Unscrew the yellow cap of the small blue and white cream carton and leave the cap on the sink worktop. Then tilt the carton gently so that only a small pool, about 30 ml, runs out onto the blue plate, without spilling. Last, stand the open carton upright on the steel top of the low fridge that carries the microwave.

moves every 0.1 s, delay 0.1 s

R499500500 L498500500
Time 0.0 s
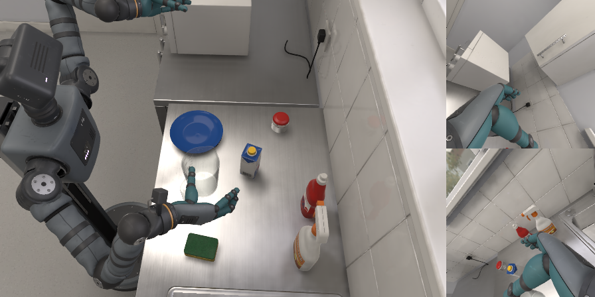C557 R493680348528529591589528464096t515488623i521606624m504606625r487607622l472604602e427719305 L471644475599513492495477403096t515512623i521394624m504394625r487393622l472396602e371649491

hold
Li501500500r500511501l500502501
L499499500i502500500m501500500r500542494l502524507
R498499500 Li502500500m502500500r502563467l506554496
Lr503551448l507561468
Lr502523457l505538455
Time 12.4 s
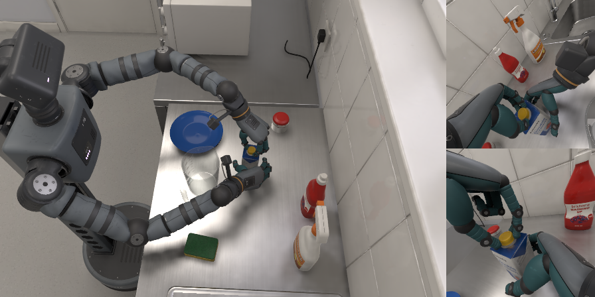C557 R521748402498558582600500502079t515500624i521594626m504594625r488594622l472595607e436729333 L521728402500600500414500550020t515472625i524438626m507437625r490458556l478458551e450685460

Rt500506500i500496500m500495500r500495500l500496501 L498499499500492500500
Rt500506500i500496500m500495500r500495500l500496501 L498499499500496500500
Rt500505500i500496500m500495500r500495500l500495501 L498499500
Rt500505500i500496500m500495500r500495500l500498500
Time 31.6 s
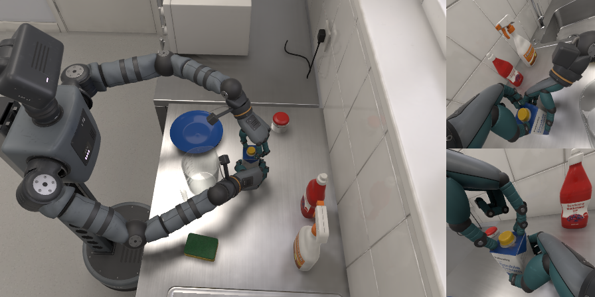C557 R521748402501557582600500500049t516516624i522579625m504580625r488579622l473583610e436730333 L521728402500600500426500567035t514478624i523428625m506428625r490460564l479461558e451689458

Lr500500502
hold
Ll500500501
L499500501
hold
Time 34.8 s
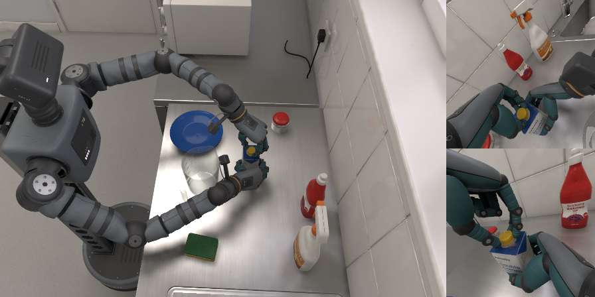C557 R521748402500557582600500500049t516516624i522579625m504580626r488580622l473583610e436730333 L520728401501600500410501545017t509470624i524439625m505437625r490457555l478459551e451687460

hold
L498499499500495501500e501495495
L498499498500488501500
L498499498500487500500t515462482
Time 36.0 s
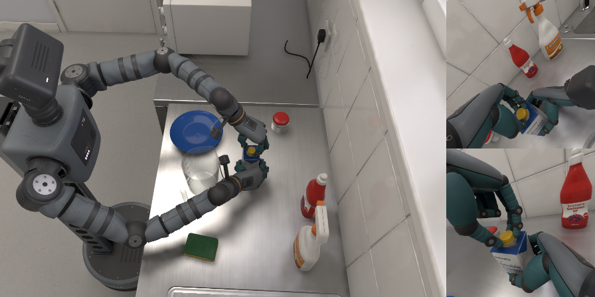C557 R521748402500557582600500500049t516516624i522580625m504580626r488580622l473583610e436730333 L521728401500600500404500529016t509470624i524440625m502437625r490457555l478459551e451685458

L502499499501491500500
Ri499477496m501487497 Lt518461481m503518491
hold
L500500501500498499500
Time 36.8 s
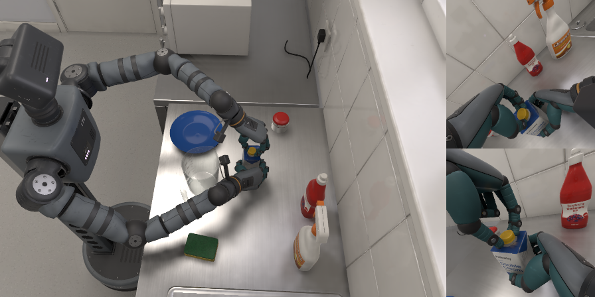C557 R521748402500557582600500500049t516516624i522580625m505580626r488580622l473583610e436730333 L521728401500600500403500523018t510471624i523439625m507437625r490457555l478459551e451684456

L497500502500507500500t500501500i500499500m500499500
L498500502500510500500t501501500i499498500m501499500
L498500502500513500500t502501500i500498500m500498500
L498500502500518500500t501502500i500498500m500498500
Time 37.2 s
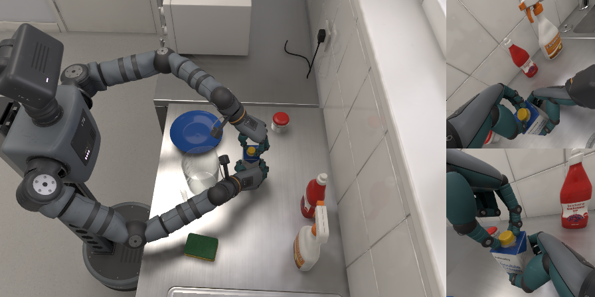C557 R521748402501557582600499500049t516516624i522580625m505580626r488580622l473583610e436730333 L521728402500600500407500537023t510474624i523436625m507435625r490457555l478459551e451686459

L499500502500525500500t503507500i500492500m500491500r500502504l500500502
L499500501500530500500t504505500i500491499m500491499l500501503
L499500500500531500500t504503500i500493500m499495500r500502507l501502506
L499500500500527500500t502500500i500499500m499501500r500500504l500501503
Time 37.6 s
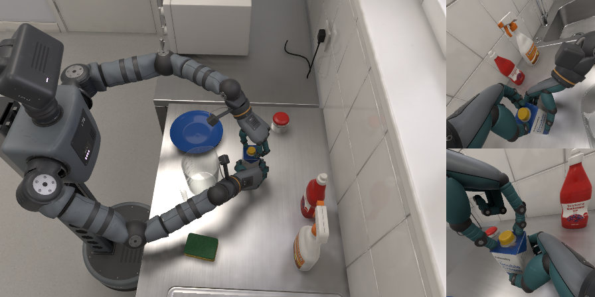C557 R521748402501557582600499500049t516516624i522580625m505580626r488580622l473583610e436730333 L521728402500600500430499572037t513479624i523428625m507426625r490459560l478460554e451689457

L498500500499516499500t501499500r500500504
L498500500500506499500t501499500l500500502
Lr500500502
L498499501500500500500r500500502
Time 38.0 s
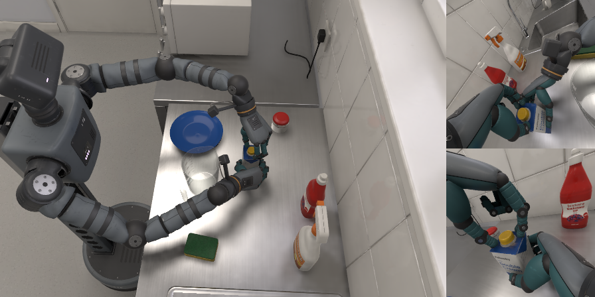C557 R521748402501557582600499500049t516516624i522580625m505580626r488580622l473583610e436730333 L521728402500600500442500581034t515478624i523429625m506429625r490459564l478460557e452690455

Lt500498500i500502500m500503500r500501502l501501502
L499499501t500496500i500504500m500505500
Lt500496500m500505500
L499499500t500496500i500504500m500505500
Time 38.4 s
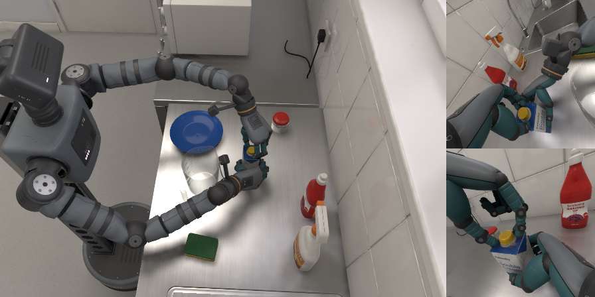C557 R521748402501557582600499500049t516516624i522580625m505580626r488580622l473583610e436730333 L521728402500600500442500581027t515475624i523432625m506433625r490460566l479461559e452690455

Lt500496500i500504500m500505500
Lt500496500i500504500m500505500
Lt500501500i500504500m500505500
Lt501493498i500502499m500503498
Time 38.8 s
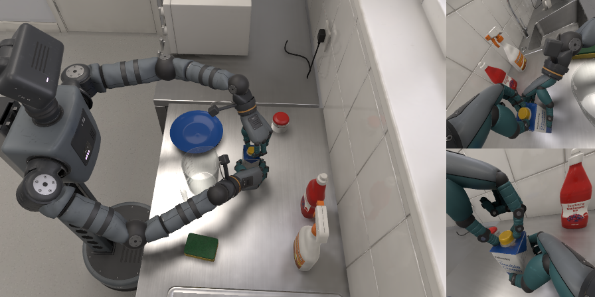C557 R521748402501557582600499500049t516516624i522580625m505580626r488580622l473583610e436730333 L521727402500600500442500581022t515474625i523436625m506437626r490460566l479461559e452690455

L498500501t502478493i499509497m499509495r500500498l500499498
L498500501t504464485i498515494m499515492r500500497l501500497
Lt504462483i498517493m499517491r500500497l501500497
Li497518494m499518492r500500497l501499497
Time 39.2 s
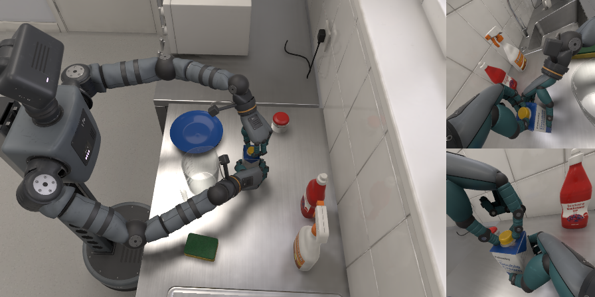C557 R521748402501557582600499499049t516516624i522580625m505580626r488580622l473583610e436730333 L521728402500600500442500581018t516470624i524437625m506438624r490460563l479461556e452690455

Lr500500497l500500498
L498498499i497518493m500517492r500500497l500500498
Lr500500497l500500498
hold
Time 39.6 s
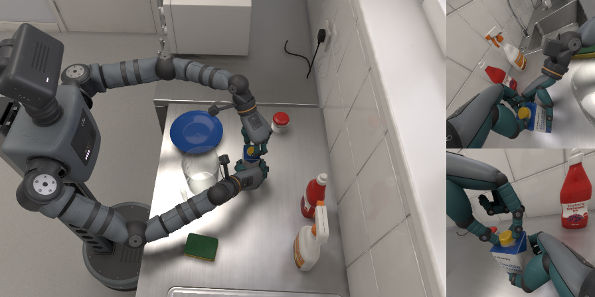C557 R521748402501557582600499500049t516516624i522580625m505580626r488580622l473583610e436730333 L521728402500600500442500581017t515470624i524437625m504439625r490460560l479461554e452690455

Lr500499497l500499498
hold
hold
L497498498500484500500t503464483r500499499l500499499e498494507
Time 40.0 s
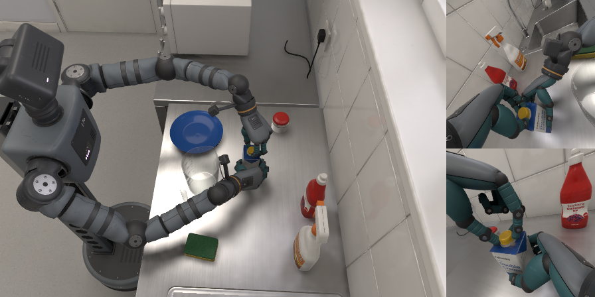C557 R521748402501557582600499499049t516516624i522580625m505580626r488580622l473583610e436730333 L521728402500600500442500581017t515471624i524437625m504439625r490459557l479460552e452690455

L495498497500468500500
L495498496500462500500
L497498495500462500500t509464484m501518491r499499499l500499500
L498498495500465500500
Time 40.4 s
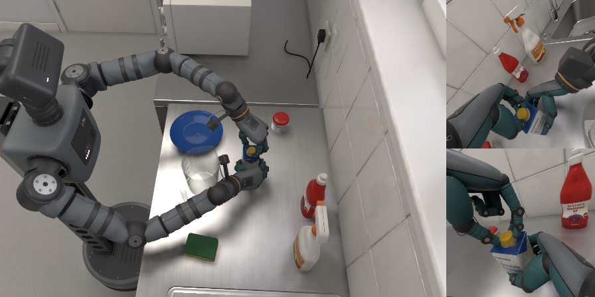C557 R521748402501557582600499500049t516516624i522579625m505580626r488580622l473583610e436730332 L520728401500600500409500541016t506469623i524440624m505437625r490458557l478459551e451685459

L498498496500469500500t516465484i497514494m500520490r499499499
L498498498500478500500
Lt521465484i497513495m498521490
Lt523465484
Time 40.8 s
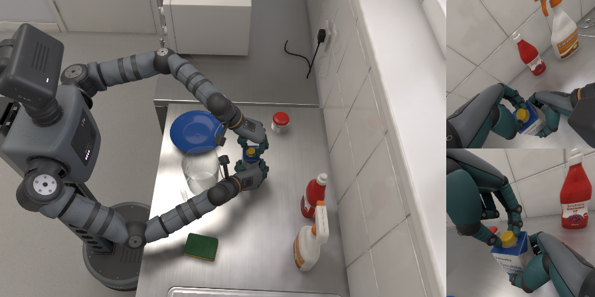C557 R520748402500557582600499500049t515516624i522579625m505580626r488580622l473583610e436730332 L520728400501600500401501512014t502468622i524441623m507436625r489457556l478458551e452683455

hold
Lt525465483m498522489
L497498498500495500500t526464483i496513494
L497498497500488501500e502496487
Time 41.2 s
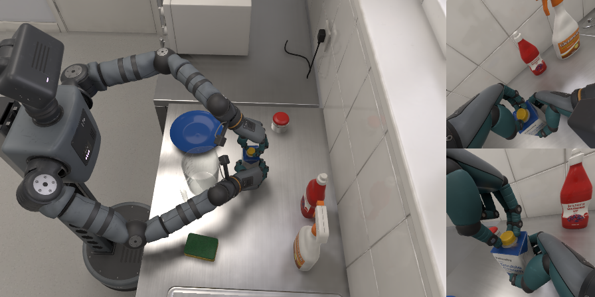C557 R520748402500557582600499500049t515516624i522579625m505580626r488580622l473583610e436730332 L520728400501600500400501509013t504467622i525439624m502439624r489457556l478458551e452683455

L497498496500488501500t525465483i496517493m503518491
hold
hold
Li496522491m504514493
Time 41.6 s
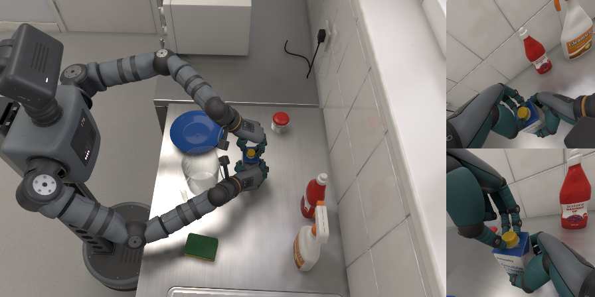C557 R521748401500557582600499500049t516516624i522579625m505580626r488580622l473583610e436729332 L520727400500600500400500499013t521467623i524433626m502446622r489457556l478458551e452682453

Lt507467484i496527489m503507496
L498499499500497500500t500475490i497521493m503501500
L499499501500494501500t496480492i496519493m502497501
L500499503500490501500t495483494i495517495m501496502
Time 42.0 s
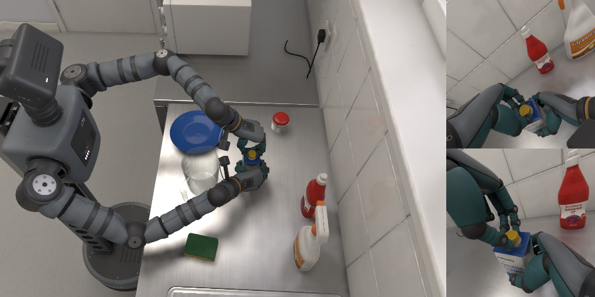C557 R521748401501557582600499499049t516516624i522579625m505580626r488580622l473583610e436730332 L520727400501600500400501494013t526468623i524433626m505446622r489457556l478458551e452682452

L500500504500486501500t495485495i497515495m501497501
L499500503500477501500t495487496i498513496m501498501
L499499501500464501500t495491497i499510497m501496501
L499499500500460500500t496490497i499510497e501497453
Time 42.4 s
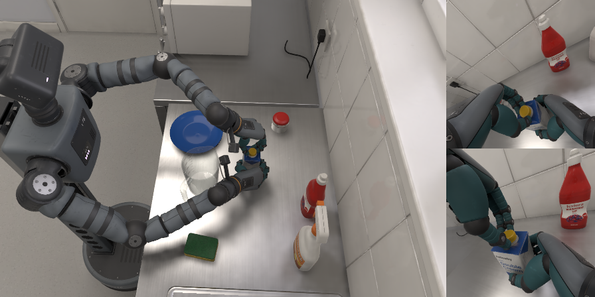C557 R521748402501557582600499499049t516516624i522580626m505580626r488580622l473583610e436730333 L521727402500600500409500459018t519470624i523434625m506441624r489457556l478458551e453681444

L499499499501465500500i499511497m500499500
L499499500501469500500t502489498m500502500
L498499501500476500500
L497499501500488500500
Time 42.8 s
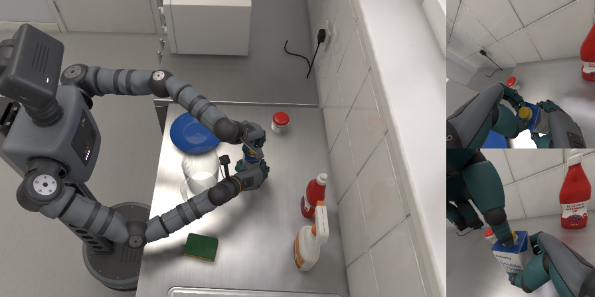C557 R521748402501557582600500499049t517516624i522580626m505580626r488580622l473583610e436730333 L521727401500600500436500423019t515471624i523436625m506440625r489457556l478458551e452682426

Lt504488497i499508498
L497500502
hold
hold
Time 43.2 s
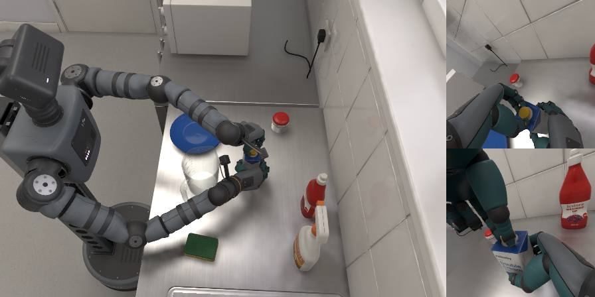C557 R521748402501557582600499499049t517516624i522580626m505580626r488580622l473583610e436730333 L521727402500600500438500421018t515471625i524435625m506440625r489457556l478458551e451682425

Lt502494499i499504499m500501500
Lt499500500i499500500m500501500
Rt499538488i499477495m499487497r501493499 Lt500501500i500499500m500499500
Lt500501500i500498500m500498500
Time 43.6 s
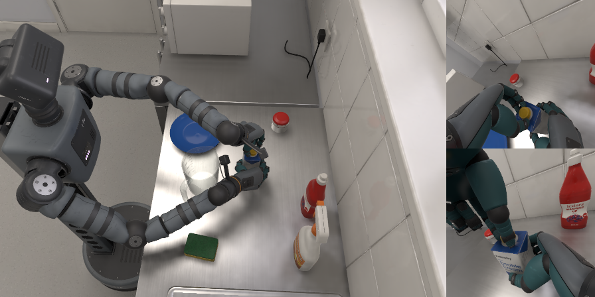C557 R521748402501557582600499499049t517516624i522580626m505580626r488580622l473583610e436730333 L521727402501600500438501421021t514473625i523434625m506440625r489457556l478458551e451682425

Lt501502500i500498500m500497500
Lt501502500i500497500m500497500
Lt501507500i500493500m500489500r500500503l501502502
Lt500505500i500495500m501488500r500501504l500501503
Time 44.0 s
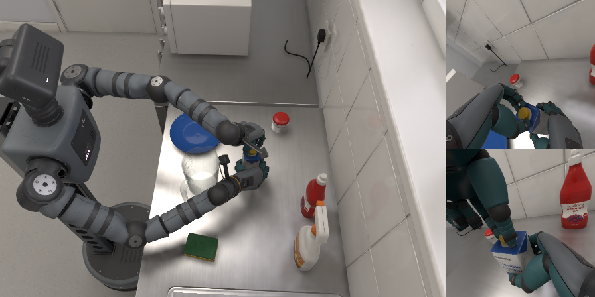C557 R521748402501557582600499500049t516516624i521579626m504580626r488580621l473583610e436730333 L521727402500600500438500421029t515476625i524430625m505434625r489457557l478458551e451682424

Lm501490500r500502507l501502506
Lm501498500l500500504
Lm500502500r500499503l500500502
Lr500500502l500500502
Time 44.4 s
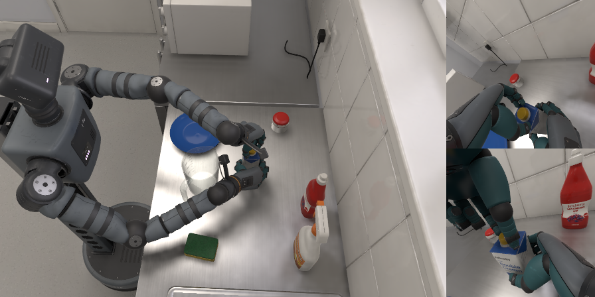C557 R521748402501557582600499500049t516516624i521579626m504580626r488580621l473583610e436730333 L521727401500600500438500421038t515479625i524427625m507426625r490459563l478460557e451682424

L498500501500507500500r500500502
L498500501500519500500
L498499502500527500500l501500501
L498499502500532500500r500501501
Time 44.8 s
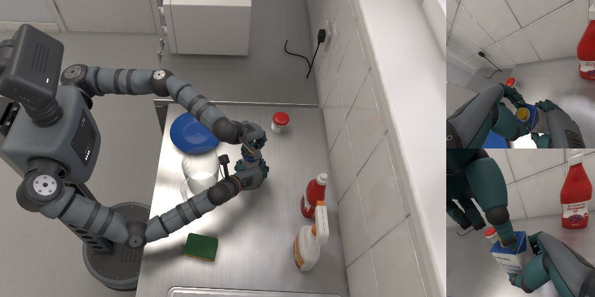C557 R521748402501557582600499500049t516516624i521579626m504580626r488580621l473583610e436730333 L521727402500600501421501439037t515479625i524427625m506427625r490459565l478460558e453681435

L498499501499540500500e501498542
L498500501499545501500l500501501
L498499501500547501500
L498500500500547500500
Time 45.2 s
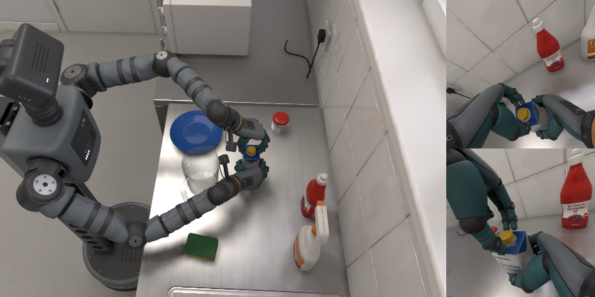C557 R521748402501557582600499500049t516516624i521579626m504580626r488580621l473583610e436730333 L520727402499600501400499499037t515479625i523427625m506427625r490460566l478461559e452682453

L499499500499544500500
L499499501500542500500
L499500501500541499500
L499500500500540499500
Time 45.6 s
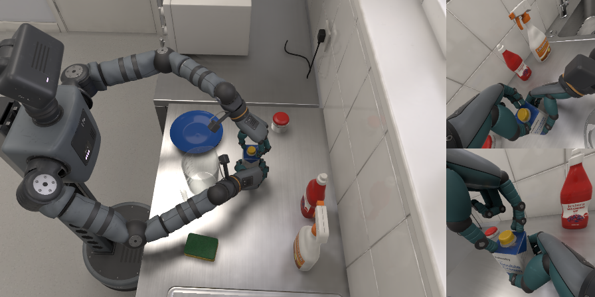C557 R521748402501557582600499500049t516516624i521579626m504580626r488580621l473583610e436730333 L521727402500600500420500560037t515479625i523427625m506427625r490460566l478461560e451687459

L498500500500530500500
L498500499500514500500
L498500500
hold
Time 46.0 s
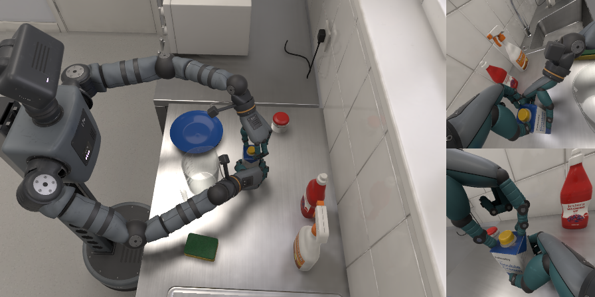C557 R521748402501557582600499500049t516516624i521579625m504580626r488580621l473583610e436730333 L521727402500600500439500579037t515479625i523427625m506427625r490460566l478461560e452689456

hold
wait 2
L498500501
hold
L499500500
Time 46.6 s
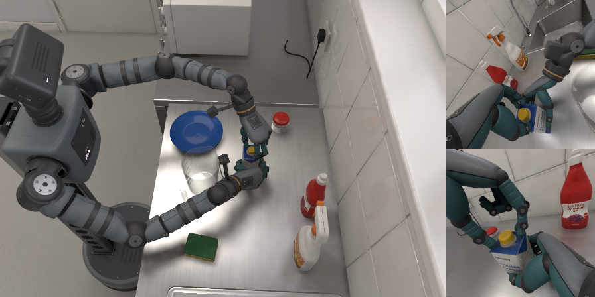C557 R521748402501557582600499500049t516516624i521579625m504580626r488580621l473583610e436730333 L521727402500600500439500579037t515479625i523427625m506427625r490460566l478461560e452689456

hold
hold
L497500500t500495500i500504500m500503500
L497500501500497500500t500493500i500505500m500505500
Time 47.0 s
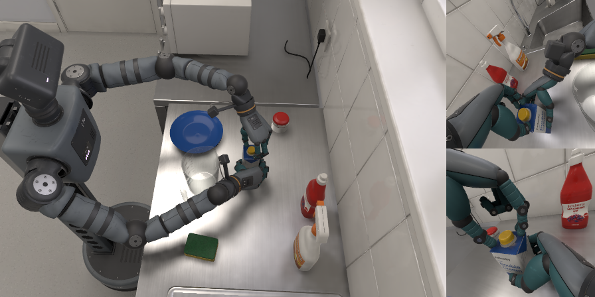C557 R521748402501557582600499500049t516516624i521579625m504580626r488580621l473583610e436730333 L521727402500600500439500579036t515479625i523428625m506428625r490460566l478461560e452689456

L498500501500483500500i500505500m500505500e498494507
L499499501500468500500t500494500i500505500m500505500
L498499500500461499500t500494500i500505500m500505500
L498499499500459499500i500505500m500505500e500496496
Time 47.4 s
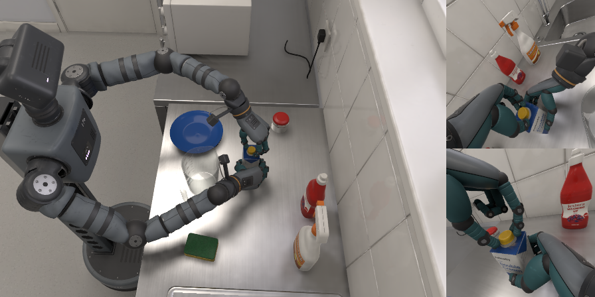C557 R521748402501557582600499500049t516516624i521579625m504580626r488580621l473583610e436730333 L520727402500600501413500549023t515472625i524434626m506434626r490460566l478461560e450685460

L498499499500457500500t501497499i500501499m500501499
L499499499499455500500t501492497i499503498m500503498r500500499l501500499
L499499500499453500500t502487496i499505498m500505497r500500497l501500497
L499499500500452500500t502485496i499507499m500507498
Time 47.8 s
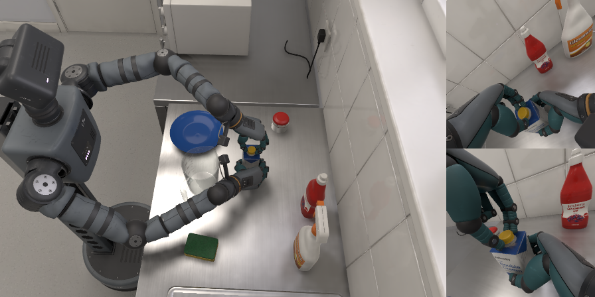C557 R521748402501557582600499500049t516516624i521579625m504580626r488580621l473583610e436730333 L520727402500600500401500484021t514470624i524435625m506434625r490460565l479461558e452683451

L499498500500454500500t502486496i499507499r500500497l501500497
L499498500500461500500r500500497l501499497
L499499501500467500500
L498499501500473500500t503486496r500500497l500500498
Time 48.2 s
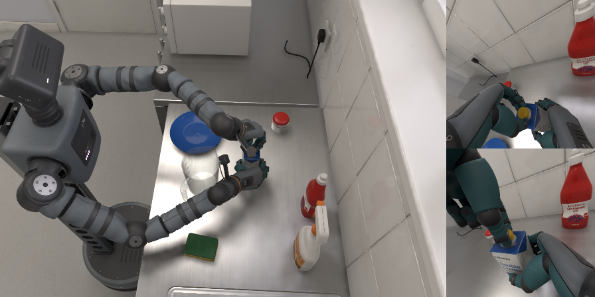C557 R521748402501557582600499500049t516516624i521579625m504580626r488580621l473583610e436730333 L521727402500600500428500431020t514470624i524436626m507435625r490460561l479460555e453683432

L497499501501485500500r500499497l500500498
L497499501501495500500
hold
Lr500499498l500499499
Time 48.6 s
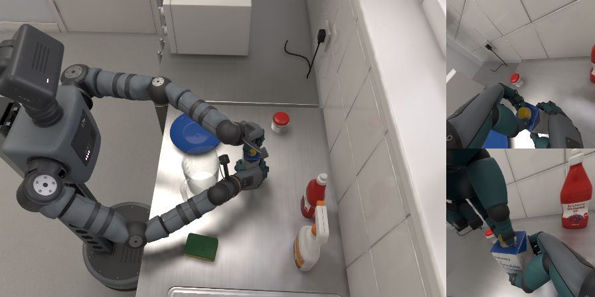C557 R521748402501557582600499500049t516516624i521579625m504580626r488580621l473583610e436730333 L521727402500600501438500421020t515470624i524435626m507435625r490460558l479460553e452683425

hold
hold
L498499502r500499499l500499499
Rt499539488m501487496r500494500
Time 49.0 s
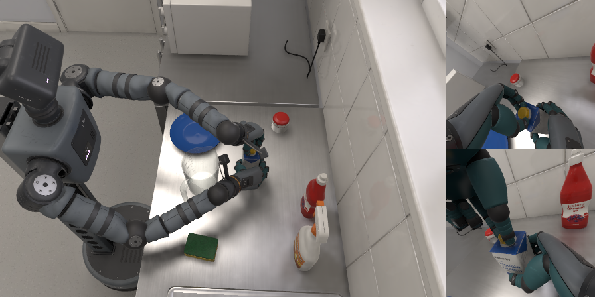C557 R521748402501557582600499500049t516516624i521579625m504580626r488580621l473583610e436730333 L521727402500600501438500421020t515470624i524435626m507435625r490459557l478459552e452683425

L497498502
Lr499499499
hold
Lt502488497i499506498
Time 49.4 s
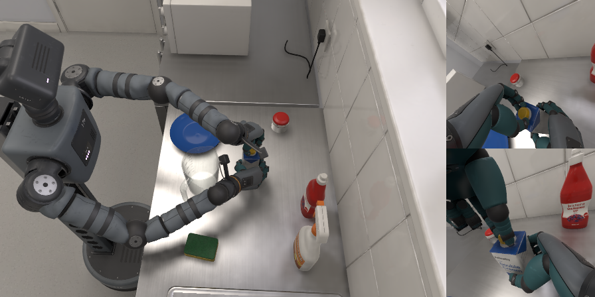C557 R521748402501557582600499500049t516516624i522579625m505580625r488580622l473583610e436730333 L520727402500600501438500421020t515470624i524435626m507435625r490458556l478458551e452683425

Lt501494499i500503499m500502499
Lt500501500i500499500m500499500r501500500
hold
Lt500501500i500498500m500498500
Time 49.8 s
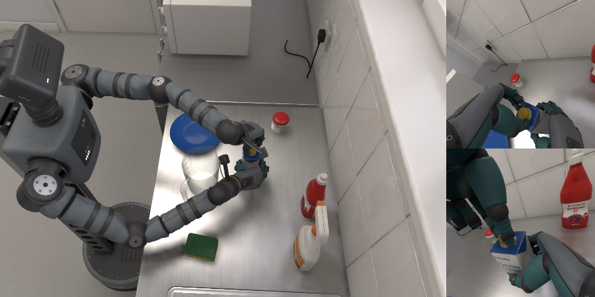C557 R521748402501557582600499500049t516516624i522579625m505580625r488580622l473583610e436730333 L520727402500600501438500421023t515473625i524434626m507434626r490458556l478458551e452683425

Lt500501500i500497500m500497500
Lt500503500i500496500m500496500
Lt500507499i500494500m500494500r500502504l500501504
Lm500496500r500501504l500501503
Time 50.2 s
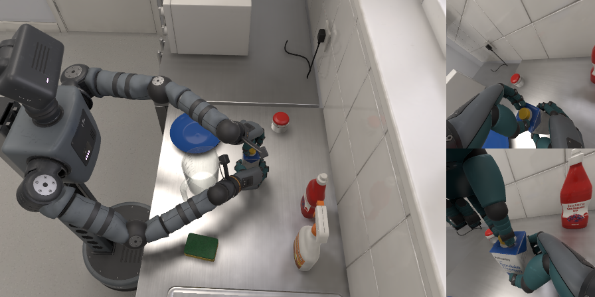C557 R521748402501557582600499500049t516516624i522579625m505580625r488580622l473583610e436730333 L520726402500600501438500421031t515476625i524430626m507430626r491458557l478459552e452683425

Lt500504500r500501507l501502506
Lt500501500
L498500501500510500500r499501504l500500503e503497513
L498500501500523500500l500500502
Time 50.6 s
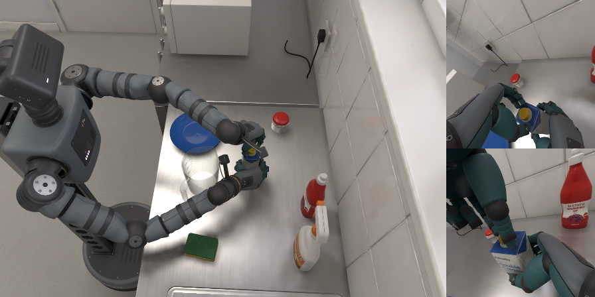C557 R521748402501557582600499500049t516516624i522579625m505580625r488580622l473583610e436730333 L521726402500600501434500425037t515480624i524427626m507427626r490459564l479461558e452682428

L498500502499529500500r500500502
L498500501499535500500
L498500501500543500500r500500501
L498500501500547500500l500500501e496503542
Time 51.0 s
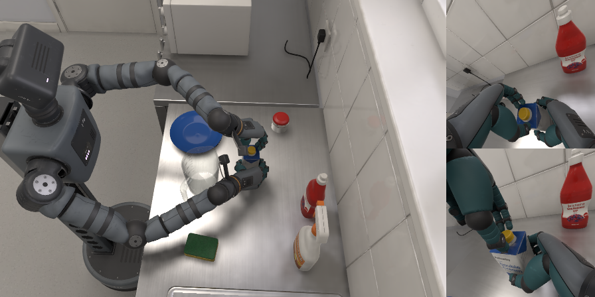C557 R521748402501557582600499500049t516516624i522579625m505580625r488580622l473583610e436730333 L520727402500600501405500470037t515480624i524427626m507427626r490460566l479461559e453683447

L498499501499549501500
L499498500499547500500
L499499500499544500500
L499500500500542500500
